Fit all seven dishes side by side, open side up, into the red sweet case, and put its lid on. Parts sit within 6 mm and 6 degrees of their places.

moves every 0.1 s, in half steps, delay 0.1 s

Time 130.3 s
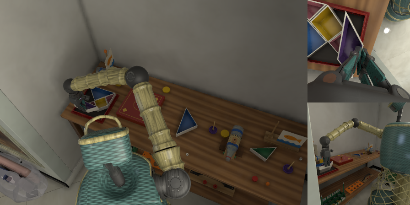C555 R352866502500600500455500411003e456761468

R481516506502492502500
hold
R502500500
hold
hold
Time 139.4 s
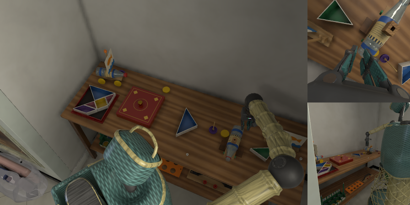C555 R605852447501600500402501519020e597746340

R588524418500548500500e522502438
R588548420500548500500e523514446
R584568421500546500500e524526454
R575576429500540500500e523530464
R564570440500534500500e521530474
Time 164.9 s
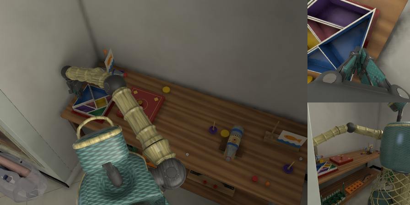C555 R341877537504600498408505539003e428775470

R498510500
R498510500
R500510500
R500508500
R500506500
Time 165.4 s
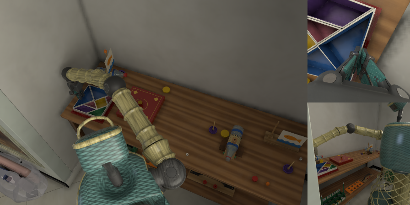C555 R341880537504600498408505539003e427777470

hold
hold
hold
R500500500500500500514
hold
hold
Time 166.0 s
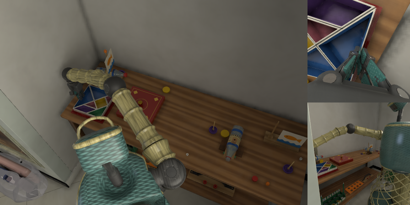C555 R341881537504600498408504539013e427778470

R500498498
R500488498
R500470500
R508444499500500500536
R518418496
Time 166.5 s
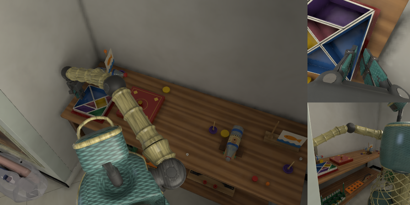C555 R341877537504600498408505539020e427776470

R539412492e550418501
R564432484500502502500
R592460482
R613482476
R621496471e600426505
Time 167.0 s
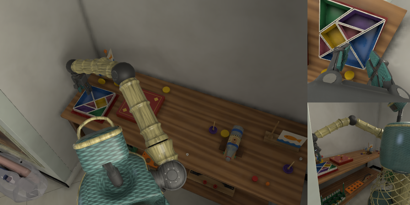C555 R355860534503600499408503540056e442753470

R625500471498502500500e604436504
R627502472498502502500e600440499
R627502472e597446495
R625500471e595450491
R625500471500502500500e596456487
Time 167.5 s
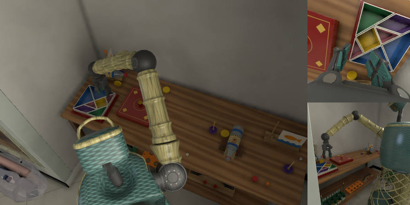C555 R392860526501600499409502541056e469735470

R625502471e596460485
R625502469e594464483
R625500471498502500500e594466479
R625500471e595470477
R615506475e586478478
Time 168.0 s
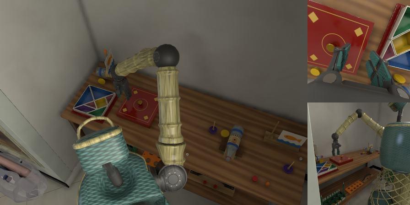C555 R426860518500600499409500542056e495724466

R599514477500500500500
R574522483
R547524488
R527518494
hold
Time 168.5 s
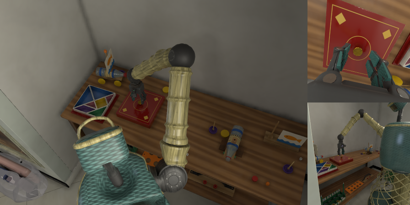C555 R447865514500600499409500542056e512721462

hold
hold
hold
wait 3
R498500498
hold
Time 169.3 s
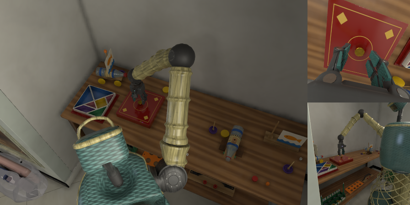C555 R447865514500600499409500542056e512721462

hold
hold
R498514500500500502500
R496530500
R496540500e490520517
R498540500502500500500e488520517
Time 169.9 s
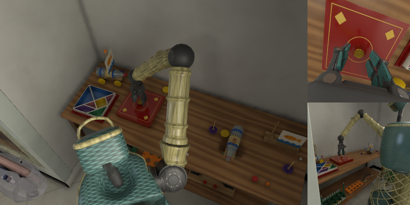C555 R447868513499600499409500542056e511722463

R500532498
R500520498
R498510500
hold
hold
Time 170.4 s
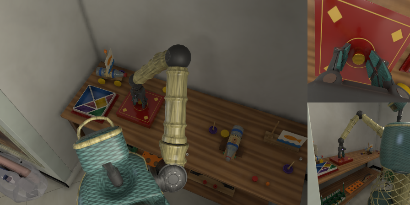C555 R446876513499600500409499542056e508726466

R500498498500500500460
R500500498500500500460
R500500500500500500460
R500500500500500500462
hold
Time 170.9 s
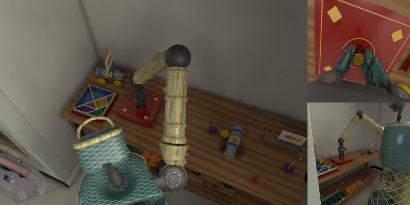C555 R447876513499600500409499542029e508726466

hold
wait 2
R500480500
R500458500
R498430500e529468471
R496414498e533464465
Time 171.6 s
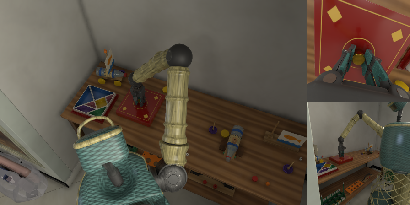C555 R447870513499600500409499542029e509724465

R487422493
R469446487
R440472476
R413490468e438492502
R387498467e417500508
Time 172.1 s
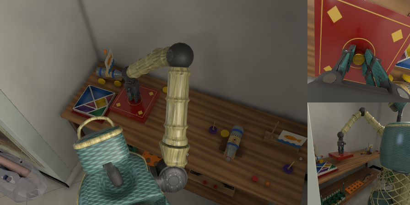C555 R437856510499600500409499543029e509715458

R374500474500498500500e405506511
R369498488e402512513
R367496500500498502500e406522515
R372498518e410532518
R374498535502498502500e414542520
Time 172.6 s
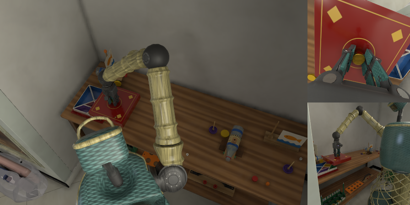C555 R403856505500600499409500542029e484718461

R377498551e417554524
R384500564502498502500
R399510569
R418522565502498502500
R443528549
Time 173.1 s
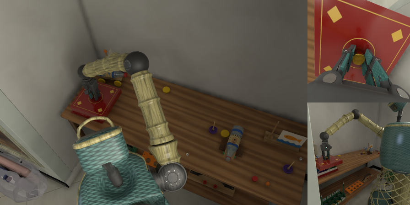C555 R372857520499600499408500540029e461734467

R469526533
R488514517
R499504506
hold
hold
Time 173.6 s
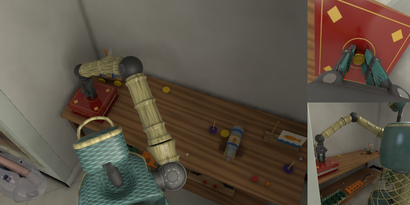C555 R365863526499600500408499540029e452743470

hold
hold
R500496500
hold
R500496500
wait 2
R502500500
R502504498e503506506
R500508496
R500508498
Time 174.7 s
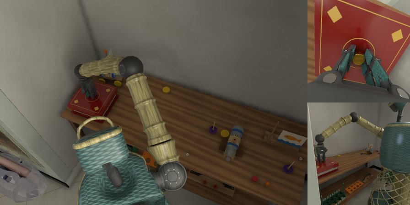C555 R366863526499600500408499540029e453744470

R500508498
R500508498
R500510498
R500510500
R500508500
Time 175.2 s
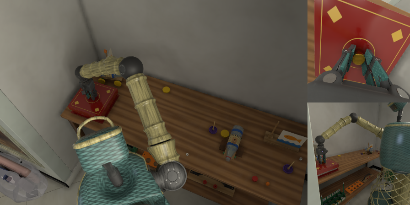C555 R366866526499600500408499540029e453745471

R500508500
R500508498
R500508498
R500508500
R500508500
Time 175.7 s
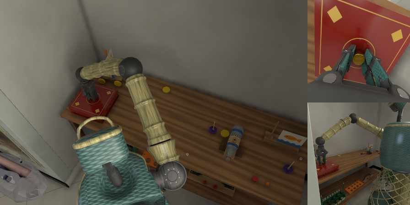C555 R366869526499600500408499540029e452747471

R500508500
R500508500
R500508500
R502508500
R502508498
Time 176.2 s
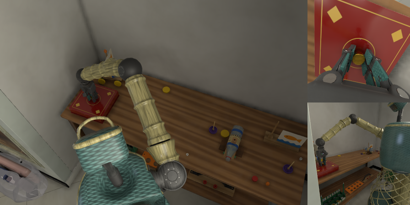C555 R366872526499600500408499540029e451748472

R500504498
hold
R500498500
R500498500
hold
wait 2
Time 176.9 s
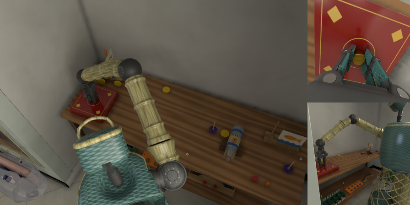C555 R366874526499600500408499540029e450749472

R500498500500500500500
R500498498
hold
hold
R500500500500500500527
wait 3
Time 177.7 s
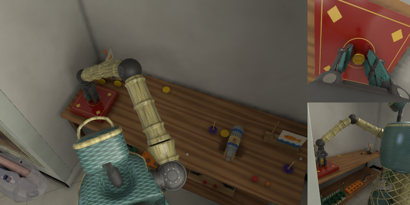C555 R366874526499600500408499540043e450749472

R500500500500500500540
R500488500500500500540
R500472500500500500540e510490499
R500444498500500500521e517474494
R500418498e517458486
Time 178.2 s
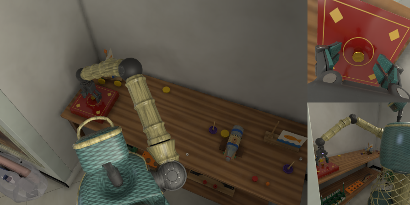C555 R366870526499600500408499540097e451748472

R498400500e518448480
R500400500e518452480
R500420500e516464483
R500446500
R500474500
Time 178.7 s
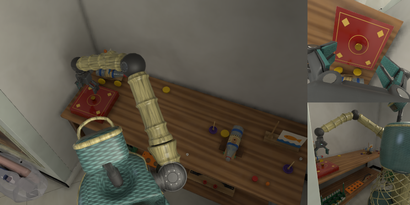C555 R366847526499600500408499540112e456736467

R500490500
R500500500
hold
hold
hold
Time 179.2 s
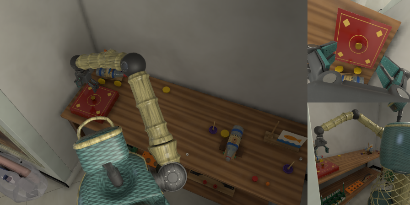C555 R366844526499600500408499540112e457735466

hold
hold
hold
hold
hold
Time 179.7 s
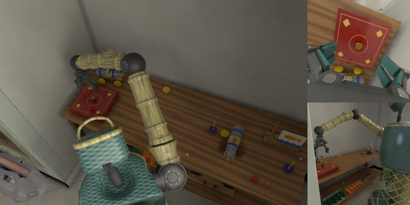C555 R366844526499600500408499540112e457735466

done
